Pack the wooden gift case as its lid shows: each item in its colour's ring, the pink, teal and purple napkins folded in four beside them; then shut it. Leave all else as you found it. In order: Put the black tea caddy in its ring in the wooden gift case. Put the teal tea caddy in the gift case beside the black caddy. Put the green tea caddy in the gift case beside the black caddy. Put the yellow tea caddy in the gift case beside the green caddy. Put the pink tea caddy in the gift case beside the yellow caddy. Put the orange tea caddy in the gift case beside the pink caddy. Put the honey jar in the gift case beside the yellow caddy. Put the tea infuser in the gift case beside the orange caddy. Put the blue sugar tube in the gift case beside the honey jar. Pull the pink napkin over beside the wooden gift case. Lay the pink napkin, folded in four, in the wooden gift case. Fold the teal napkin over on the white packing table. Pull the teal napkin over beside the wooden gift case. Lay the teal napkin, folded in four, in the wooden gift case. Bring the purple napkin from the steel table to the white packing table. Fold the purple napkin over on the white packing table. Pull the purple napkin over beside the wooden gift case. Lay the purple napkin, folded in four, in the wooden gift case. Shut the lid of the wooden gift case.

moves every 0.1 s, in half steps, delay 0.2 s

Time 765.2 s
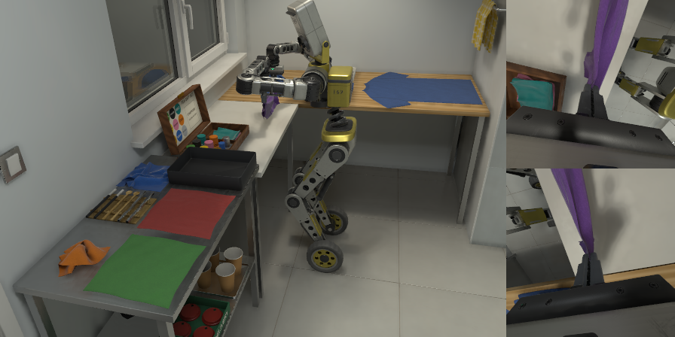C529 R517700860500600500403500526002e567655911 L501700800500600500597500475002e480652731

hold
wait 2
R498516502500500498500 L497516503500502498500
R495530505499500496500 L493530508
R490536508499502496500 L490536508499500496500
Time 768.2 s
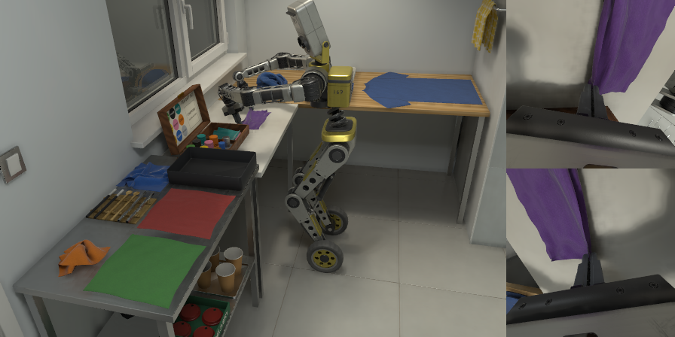C529 R482737871533594491409534525002e533670893 L466737811532594491591466476002e484675754

R486500503 L486498503
R486496503 L486496503
R486494503 L489496505
R485494505500500502500 L485494505500500502500
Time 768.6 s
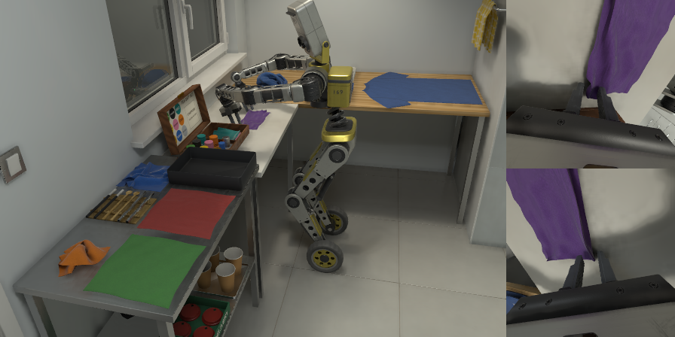C529 R479737871533594491409535524026e530671890 L463737811533594491591466476026e486675758

R483494506501500504500 L483492506501500504500
R484492503503500505500 L485492505501500506500
R488490503504500507508 L486490503502500508508
R494486501502500510500 L492486502502500510500
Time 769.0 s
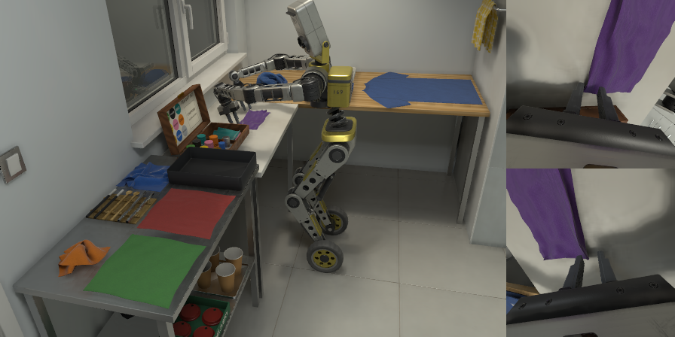C529 R476735872531595492409532525026e529670889 L460735812531595491592468475026e487674761

R498480502503500512500e516480519 L498482500503500512500e485480470
R502472500503500512500 L502474500505500511500
R504466499503500514500 L503466497505500511500
R506460499505500513500 L506458499503500514500
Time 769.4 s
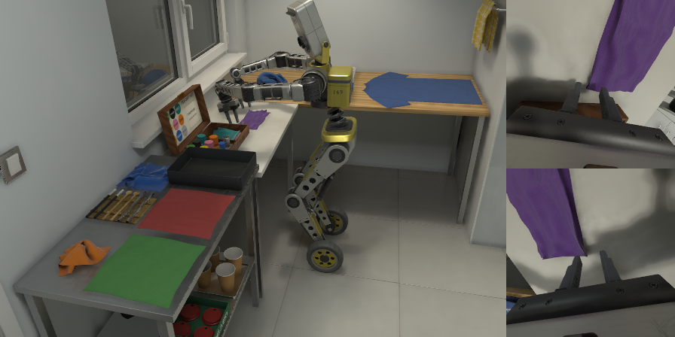C529 R475731873523597494406524525034e532666892 L459731813523597494594476475034e484670755

R506458499505500513500 L508458498503500514500
R505474497502500508500 L506474499502500510500
R502492500
L500500500
